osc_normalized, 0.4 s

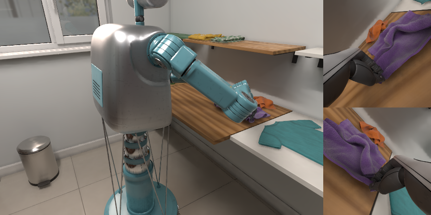R 575 -218 817, 5 0 -100, 100 4 5, 0, tips 16 37 125, 22 50 126, 4 49 124. L 567 9 816, 5 0 -100, -100 5 -5, 0, tips 16 -37 125, 22 -51 126, 6 -50 125. Base. Camera -311 -842 1328, 44 80 -41, 87 -50 -2

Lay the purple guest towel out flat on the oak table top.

[-0.003, 0.000, 0.104, 0.000, 0.000, 0.000, 1.00, 0.000, 0.000, 0.000, 0.000, 0.000, 0.000, 0.000, 0.000, 0.000, -0.002, 0.006, 0.109, 0.000, 0.000, 0.000, 0.99, 0.000, 0.000, 0.000, 0.000, 0.000, 0.000, 0.000, 0.000, 0.000, 0.000, 0.000, 0.000]
